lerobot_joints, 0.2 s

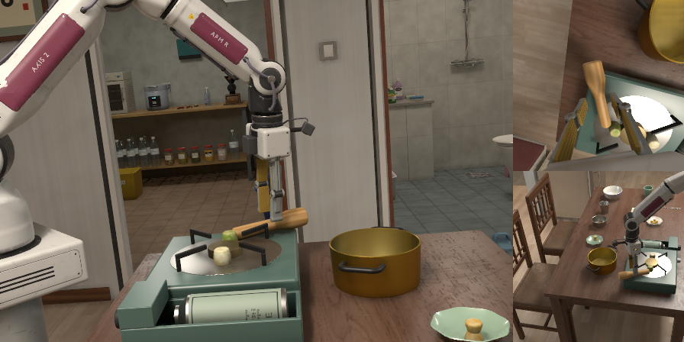R joints 26 39 94 7 50 168, 517 -215 867, 1 10 -99, -32 -94 -10, 52. Camera -267 -1087 1174, 64 74 -19, 74 -67 -9
{"j1.pos": 26.2, "j2.pos": 38.6, "j3.pos": 93.6, "j4.pos": 7.2, "j5.pos": 50.0, "j6.pos": 167.9, "grip.pos": 36}

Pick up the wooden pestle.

{"j1.pos": 26.3, "j2.pos": 41.4, "j3.pos": 92.6, "j4.pos": 7.5, "j5.pos": 49.6, "j6.pos": 167.6, "grip.pos": 33}
